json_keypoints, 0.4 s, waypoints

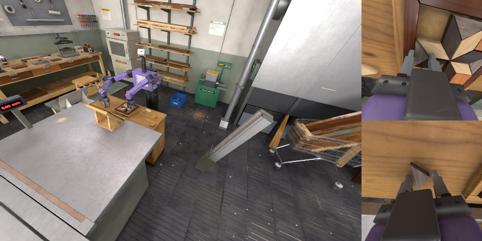R 590 -278 26, 0 0 -100, -28 96 0, 49. L 507 74 53, 0 0 -100, 0 -100 0, 37. Base. Camera 1637 1173 1115, -73 -24 -64, -39 92 10
{"right": {"points": [589.5, -277.6, 146.5, 599.4, -311.0, 26.6, 579.9, -244.7, 26.4]}, "left": {"points": [507.0, 73.9, 173.1, 507.1, 45.9, 53.0, 506.9, 102.6, 53.2]}, "base": [0.0, 0.0, 0.000]}

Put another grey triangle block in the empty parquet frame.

{"right": {"points": [589.3, -277.4, 146.5, 596.2, -300.3, 26.6, 582.8, -255.1, 26.4]}, "left": {"points": [507.1, 73.9, 172.9, 507.2, 40.9, 52.8, 507.0, 107.5, 53.0]}}
